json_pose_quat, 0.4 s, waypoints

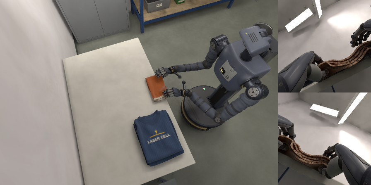R 546 -250 833, 95 25 -20, 20 0 98, 37, tips 16 23 124, 21 75 125, 4 76 125, -12 73 122, -28 75 109. L 555 -100 827, 91 -27 -33, -34 0 -94, 5, tips 14 -40 123, 16 -60 125, 4 -59 125, -12 -55 122, -27 -55 109. Base. Camera 928 415 2113, -12 -42 -90, -94 35 -4
{"right": {"position": [0.546, -0.250, 0.833], "rotation": [0.373, 0.489, 0.599, 0.513], "gripper": 0.037, "thumb": [0.016, 0.023, 0.124], "index": [0.021, 0.075, 0.125], "middle": [0.004, 0.076, 0.125], "ring": [-0.012, 0.073, 0.122], "little": [-0.028, 0.075, 0.109]}, "left": {"position": [0.555, -0.100, 0.827], "rotation": [0.324, -0.517, 0.630, -0.480], "gripper": 0.005, "thumb": [0.014, -0.040, 0.123], "index": [0.016, -0.060, 0.125], "middle": [0.004, -0.059, 0.125], "ring": [-0.012, -0.055, 0.122], "little": [-0.027, -0.055, 0.109]}, "base": [0.000, 0.000, 0.000]}

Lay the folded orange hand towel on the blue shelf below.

{"right": {"position": [0.549, -0.250, 0.833], "rotation": [0.355, 0.505, 0.612, 0.495], "gripper": 0.025, "thumb": [0.015, 0.032, 0.123], "index": [0.021, 0.067, 0.124], "middle": [0.004, 0.071, 0.125], "ring": [-0.012, 0.067, 0.122], "little": [-0.028, 0.069, 0.109]}, "left": {"gripper": 0.000, "thumb": [0.020, -0.071, 0.106], "index": [0.019, -0.038, 0.116], "middle": [0.004, -0.050, 0.121], "ring": [-0.012, -0.054, 0.122]}}
